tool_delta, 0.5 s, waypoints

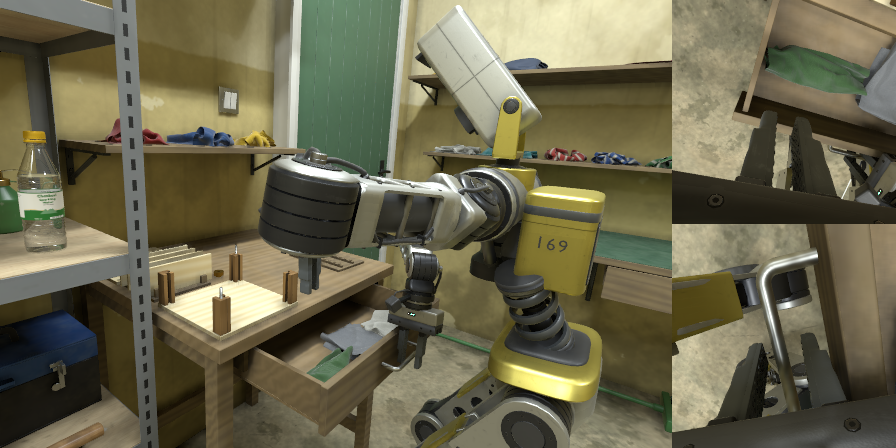R 191 467 756, -7 98 -17, -81 5 59, 28. L -33 265 659, 3 100 5, 51 -6 86, 14. Base. Camera 1182, 1 22 98, 100 -6 0

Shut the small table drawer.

R500500501500500500497 L500500500 B500500500
